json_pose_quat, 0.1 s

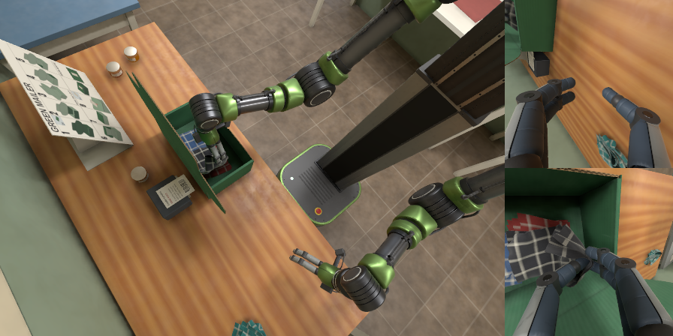R 605 -309 149, 1 51 -86, 0 86 51, 0, tips 0 -7 146, 12 3 148, -12 5 147. L 588 126 143, 23 -63 -74, -25 70 -67, 39, tips 0 29 146, 12 -28 146, -12 -28 147. Base. Camera 765 -52 934, -28 -19 -94, -79 60 12
{"right": {"position": [0.605, -0.309, 0.149], "rotation": [0.003, 0.000, 0.964, 0.266], "gripper": 0.000, "thumb": [0.000, -0.007, 0.146], "index": [0.012, 0.003, 0.148], "middle": [-0.012, 0.005, 0.147]}, "left": {"position": [0.588, 0.126, 0.143], "rotation": [0.061, -0.160, 0.920, -0.352], "gripper": 0.039, "thumb": [0.000, 0.029, 0.146], "index": [0.012, -0.028, 0.146], "middle": [-0.012, -0.028, 0.147]}, "base": [0.000, 0.000, 0.000]}

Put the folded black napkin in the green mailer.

{"right": {"position": [0.604, -0.299, 0.138], "rotation": [0.001, 0.001, 0.966, 0.260], "thumb": [0.000, 0.004, 0.141], "index": [0.012, -0.006, 0.143], "middle": [-0.012, -0.002, 0.143]}, "left": {"index": [0.012, -0.027, 0.146]}}
